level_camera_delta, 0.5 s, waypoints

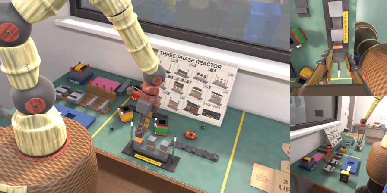R 23 756 873, -13 99 5, -43 -1 -90, 29. Base. Camera 878, 3 56 83, 100 -6 0

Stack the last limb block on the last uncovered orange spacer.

R501517500500499499471 B500500500
